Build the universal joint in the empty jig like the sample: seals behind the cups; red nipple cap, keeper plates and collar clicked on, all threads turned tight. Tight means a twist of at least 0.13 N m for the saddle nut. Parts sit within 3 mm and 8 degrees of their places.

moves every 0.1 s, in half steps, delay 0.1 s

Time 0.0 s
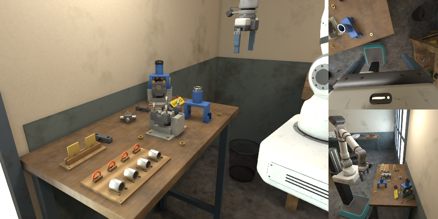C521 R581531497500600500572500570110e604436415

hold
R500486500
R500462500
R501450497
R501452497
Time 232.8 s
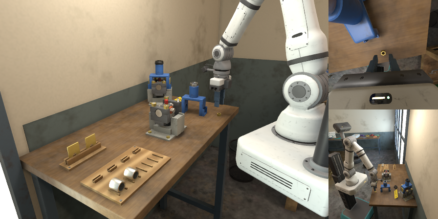C521 R558590492500600500566500575031e591455448

hold
hold
R502518499
R503536498500502500500
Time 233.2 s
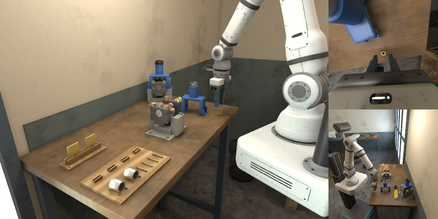C521 R558591491500600500566500575031e590456449

R502544499
R502542499
R502534499
R500524500
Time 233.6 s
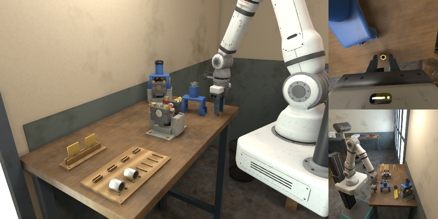C521 R559600491500600500567500575031e585459456

R500512500
hold
hold
R500498500500500500468
hold
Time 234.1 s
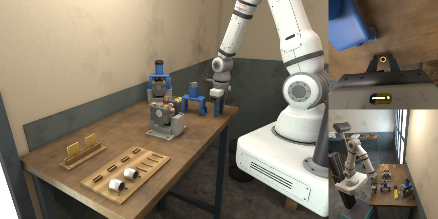C521 R559602491500600500567500575031e584460457

hold
hold
hold
hold
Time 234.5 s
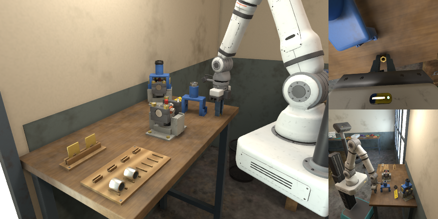C521 R559601491500600500567500575016e584460457

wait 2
R500474500
R499448498500496500500
R490432490500478500500
R477432483500456500500
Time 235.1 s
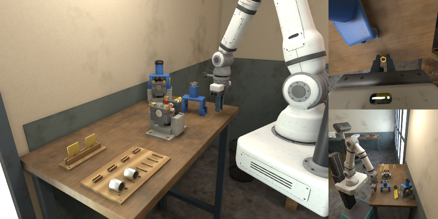C521 R559594491500600500564500577016e588457453

R463448475499430498500
R453464467499410498500
R448470465498402501500
R448470465498400501500
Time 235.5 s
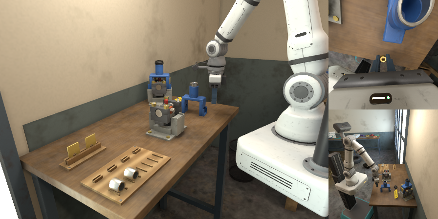C521 R548583484500600500504500600016e592454441

R450472464498400501500
R447472464500400500500
R447472464500400500500
R448470465498400501500
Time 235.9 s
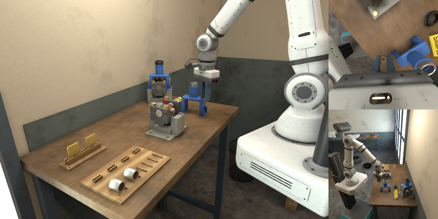C521 R538577477500600500442500581016e591453438

R448472465498402501500
R448472465498402501500
R450472464498400501500
R450472464498400501500
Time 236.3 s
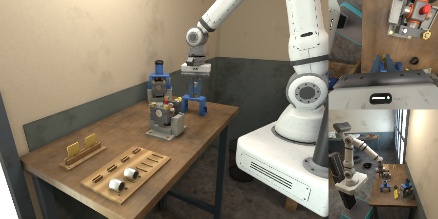C521 R526571469500600500401500511016e589453434

R448472465500400500500
R448472465500400500500
R451474466498402501500
R457482469498412501500
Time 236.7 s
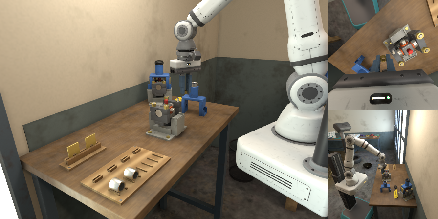C521 R516565462501600500415500448016e587453433

R470504480498442501500
R485522490498472501500
R494520497
hold
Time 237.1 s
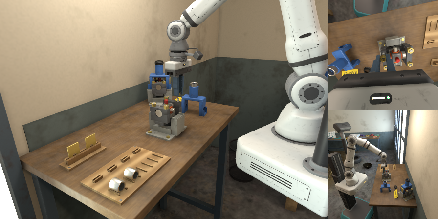C521 R510567459500600499440499420016e582455433

hold
hold
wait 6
R500502500
R502506499
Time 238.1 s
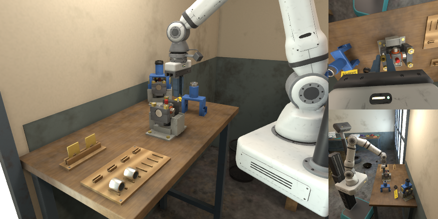C521 R510567459500600499439499421016e582455433

R502508499
R500508500
R500510500
R500510500
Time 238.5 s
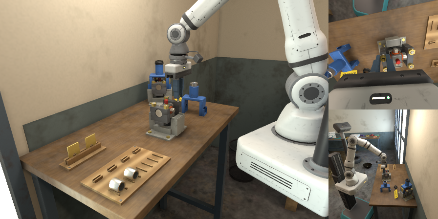C521 R510569458500600499439499421016e581455433

R500510500
R500508500
R500506500
hold
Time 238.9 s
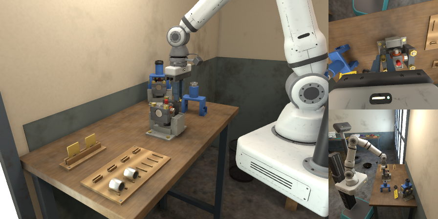C521 R510571458500600499439499421016e580455434

R500502500
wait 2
R500502500500548500500
R500502500500598500500
R500502500502616499500
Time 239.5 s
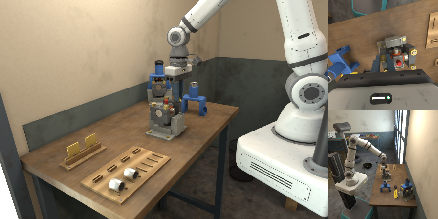C521 R510571458500600499422499437016e580455434

R500502500502616499500
R498502501500618500500
R498502501499618498500
R498502501499618498500
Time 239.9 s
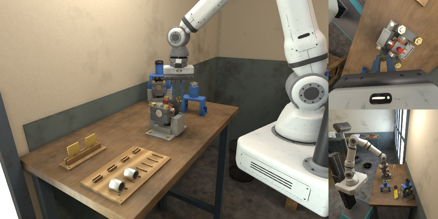C521 R510571458499600499400500508016e580455434

R498502501499618498500
R500502500499618498500
R501502502499616498500
R501502502499616498500
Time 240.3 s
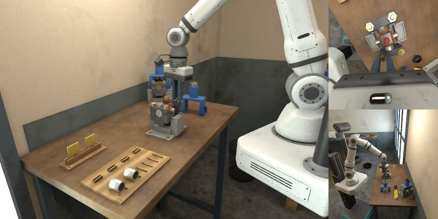C521 R510571458499600499452500587016e579455434

R501502502499616498500
R501502502499616498500
R501502502499616498500
R501502502499616498500
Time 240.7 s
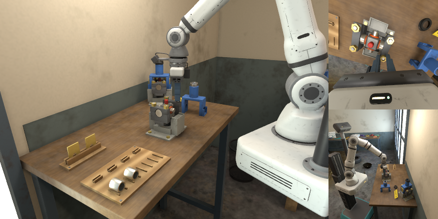C521 R510571459500600500525500597016e579456434

R503502501499618498500
R503502501500618500500
R503502501500616500500
R502502499499616498500
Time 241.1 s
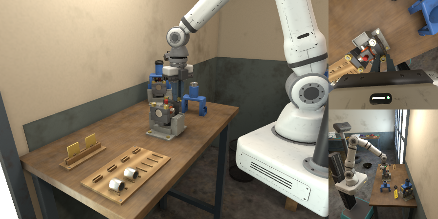C521 R510571459500600500590500543016e579456434

R502502499500616500500
R502502499500616500500
R502502499500616500500
R502502499500616500500
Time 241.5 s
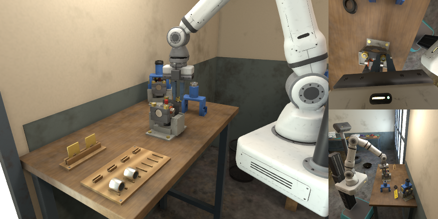C521 R510571459500600500591500459016e579456434

R502502499500616500500
R502502499500618500500
R501502497500610500500
R500502500500568500500
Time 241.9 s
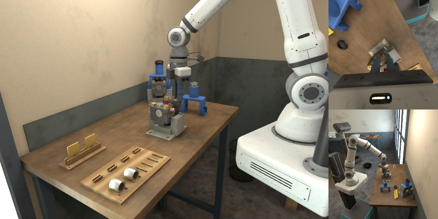C521 R511571459500600500527500404016e580455434

R500502500500524500500
hold
hold
R500502500500500500510
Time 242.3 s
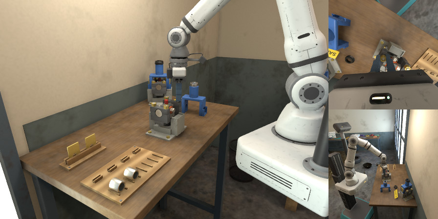C521 R511571459500600500497500400016e580455434

R500502500500500500508
hold
hold
R500498500500490500500
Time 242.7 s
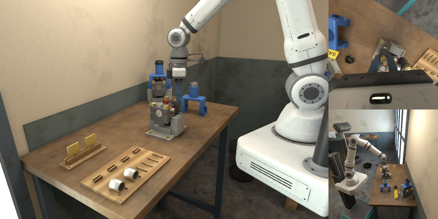C521 R511572459500600500497500400024e580455434

R498498501500450500500
R497498499500408500500
R497500499500388500500
R500500500500384500500
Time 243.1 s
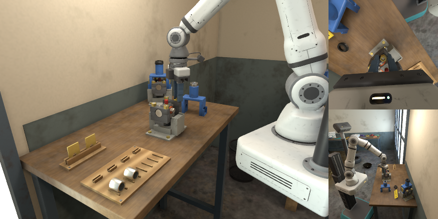C521 R510572459500600500552500414024e579456434

R500500500500384500500
R500500500498384501500
R500500500498382501500
R500500500500382500500
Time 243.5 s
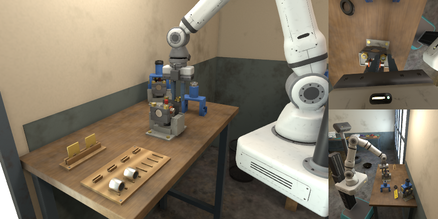C521 R510572459500600499599500484024e579456434

R500500500500384500500
R500500500500384500500
R500500500500384500500
R502498499501384502500
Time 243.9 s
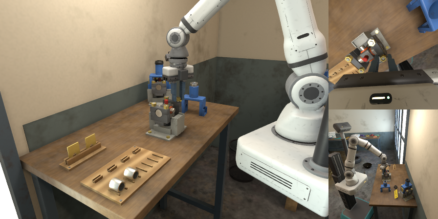C521 R510572459500600499582500557024e579456434

R500498500501382502500
R500500500500382500500
R500500500500384500500
R500500500500384500500
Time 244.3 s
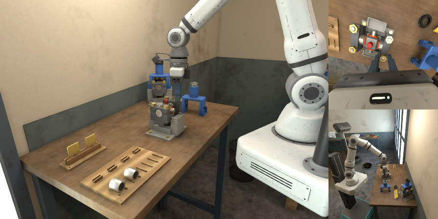C521 R510572459500600499509501600024e579456434

R502500499500384500500
R500500500500384500500
R500500500500384500500
R500500500500382500500
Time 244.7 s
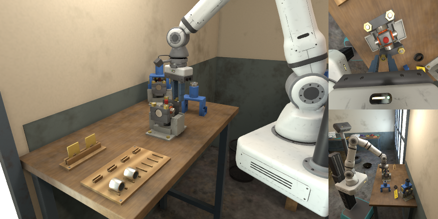C521 R510572459500600499430501571024e579456434

R500500500500382500500
R500500500501384502500
R500500500499384503500
R500498500500392500476
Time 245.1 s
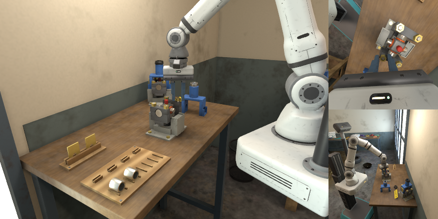C521 R510572459500600499402500481024e579456434

R500498500500432500500
R500500500500474500500
hold
R500500500500508500500
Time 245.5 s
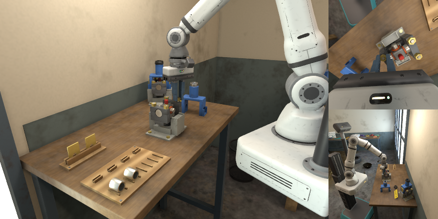C521 R510572459500600499412500452016e579456434

R500500500500546500500
R500500500500586500500
R500500500500606500500
R500500500500608500500
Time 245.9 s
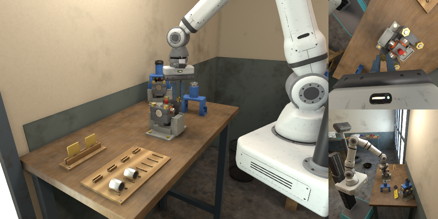C521 R510572459500600499400500493016e579456434

R500500500500608500500
R500500500499608498500
R500500500499608498500
R500500500500610500500
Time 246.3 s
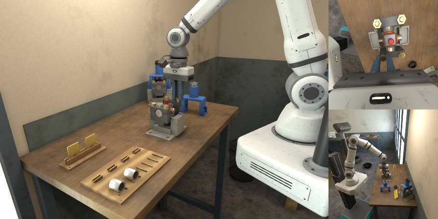C521 R510572459500600499433500574016e579456434

R500500500500610500500
R500500500499608498500
R500500500499608498500
R500500500500608500500
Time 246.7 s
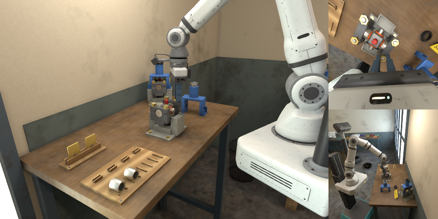C521 R510572459500600499498501600016e579456434

R500500500500608500500
R500500500499610498500
R500500500500610500500
R500500500500608500500
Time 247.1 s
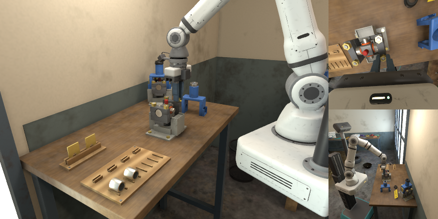C521 R510572459500600499572500570016e579456434

R500500500500608500500
R500500500500608500500
R500500500500608500500
R500500500500610500500
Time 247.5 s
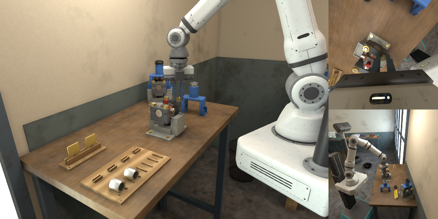C521 R510572459500600500599500486016e579456434

R500500500499610498500
R500500500499608498500
R500500500500608500500
R500500500500608500500
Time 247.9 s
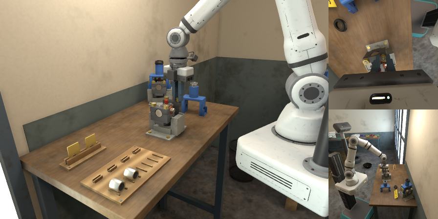C521 R510572459500600499566499425016e579456434

R500500500500608500500
R500500500500602500500
R500500500500564500500
R500500500500524500500
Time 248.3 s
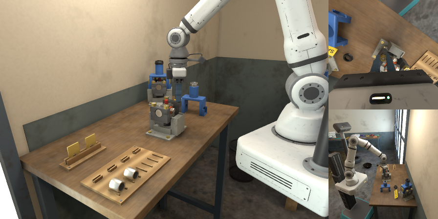C521 R510572459500600499497499400016e579456434

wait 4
R500502500
hold
hold
R500502500500500500510
R500502500500500500508
hold
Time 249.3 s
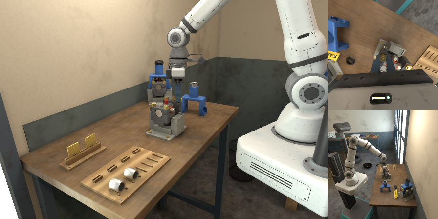C521 R510572459500600499492499400016e579456434

hold
hold
hold
R500500500500474500500
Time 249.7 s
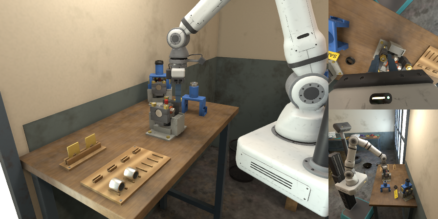C521 R510572459500600499492499400024e579456434

R500500500500426500500
R500500500500394500500
R500498500500386500500
R500498500500384500500
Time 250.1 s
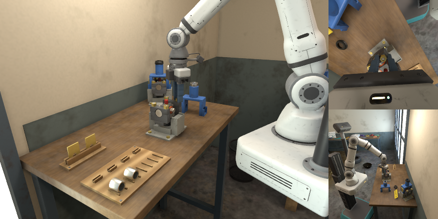C521 R510572459500600499547499412024e579456434

R500500500500382500500
R500500500500382500500
R500500500500384500500
R500500500498384501500
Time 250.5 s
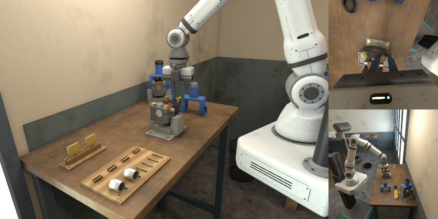C521 R510572459500600500598500480024e579456434

R500500500498384501500
R500500500500384500500
R500500500500382500500
R502500499500382500500
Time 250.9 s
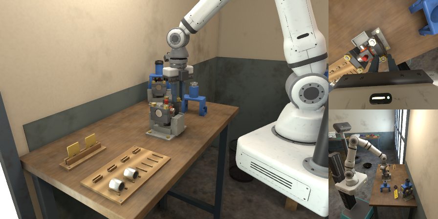C521 R510572459500600499571501570024e579456434

R500500500501384502500
R500498500501384502500
R500498500500384500500
R500500500500384500500
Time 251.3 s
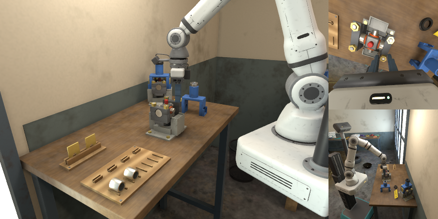C521 R510572459500600499503501600024e579456434

R500500500500384500500
R500500500500382500500
R500500500500382500500
R500500500500384500500
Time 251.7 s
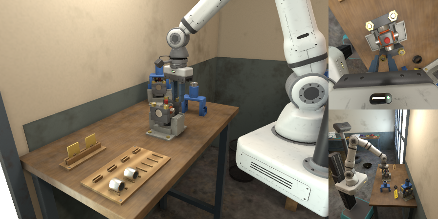C521 R510572459500600499418501558024e579456434

R502500499501384502500
R500500500501384502500
R500498500500384500500
R500500500500408500476
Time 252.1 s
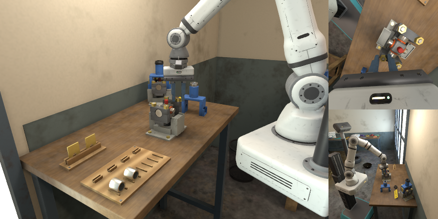C521 R510572459500600500401500486024e579456434

R500500500500454500500
hold
hold
hold
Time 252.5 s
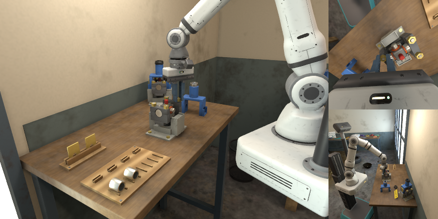C521 R510572459500600500410500456016e579456434

hold
R500498500500526500500
R500498500500574500500
R500498500500606500500
R500498500500614500500
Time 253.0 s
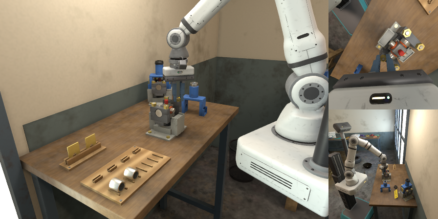C521 R510572459500600499400500501016e579456434

R500498500500616500500
R500498500500618500500
R500498500500618500500
R500498500500616500500
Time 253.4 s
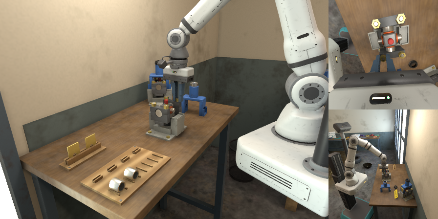C521 R510572459500600500428500570016e579456434

R500498500499616498500
R500498500499616498500
R500498500500616500500
R500498500500618500500
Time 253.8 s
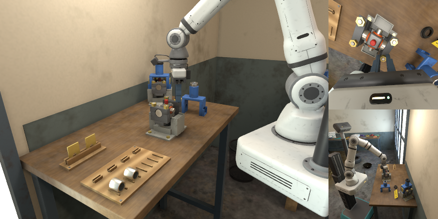C521 R510572459500600499507501600016e579456434

R500498500500618500500
R500498500500616500500
R500498500500616500500
R500498500500616500500
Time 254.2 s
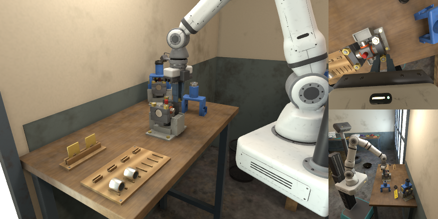C521 R510573459500600500587500550016e579456434

R500498500500618500500
R500498500499618498500
R500498500499616498500
R500498500500616500500
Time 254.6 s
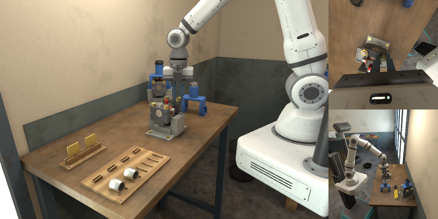C521 R510573459500600499594500465016e579456434

R500498500500616500500
R500498500500618500500
R500498500500618500500
R500498500500616500500
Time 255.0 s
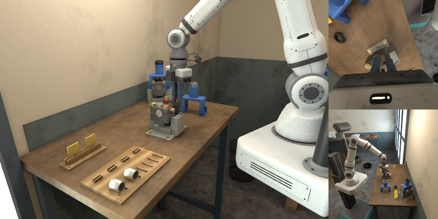C521 R510573459500600499543499410016e579456434

R500498500500590500500
R500498500500544500500
hold
hold
